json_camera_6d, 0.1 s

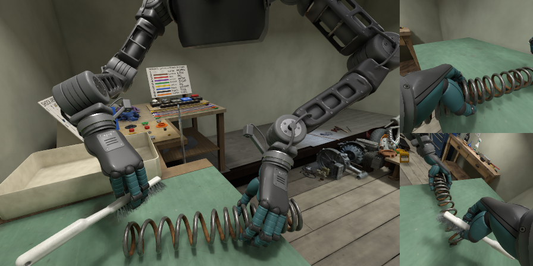R -131 126 374, 6 94 34, 71 20 -68, 11, tips 15 33 125, 24 58 125, 5 59 125, -10 43 56. L 90 190 400, -50 82 29, -1 -34 94, 51, tips 16 -14 125, 20 -80 125, 3 -81 125, -13 -79 121. Base. Camera 1182, -7 -94 -35
{"right": {"position": [-0.131, 0.126, 0.374], "rotation": [0.704, -0.283, 0.651, 0.708, 0.204, -0.677], "gripper": 0.011, "thumb": [0.015, 0.033, 0.125], "index": [0.024, 0.058, 0.125], "middle": [0.005, 0.059, 0.125], "ring": [-0.010, 0.043, 0.056]}, "left": {"position": [0.090, 0.190, 0.400], "rotation": [-0.868, -0.464, -0.176, -0.010, -0.339, 0.941], "gripper": 0.051, "thumb": [0.016, -0.014, 0.125], "index": [0.020, -0.080, 0.125], "middle": [0.003, -0.081, 0.125], "ring": [-0.013, -0.079, 0.121]}, "base": [0.000, 0.000, 0.000]}

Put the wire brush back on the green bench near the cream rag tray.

{"right": {"position": [-0.150, 0.134, 0.405], "rotation": [0.489, -0.331, 0.807, 0.870, 0.119, -0.479], "gripper": 0.000, "thumb": [0.017, 0.054, 0.117], "index": [0.022, 0.048, 0.121], "middle": [0.006, 0.051, 0.121], "ring": [-0.010, 0.043, 0.056]}, "left": {"position": [0.089, 0.189, 0.392], "rotation": [-0.856, -0.515, -0.048, 0.154, -0.343, 0.927], "gripper": 0.036, "thumb": [0.018, -0.040, 0.119], "index": [0.020, -0.068, 0.124], "middle": [0.004, -0.071, 0.123], "ring": [-0.012, -0.075, 0.121]}, "base": [0.000, 0.000, 0.001]}
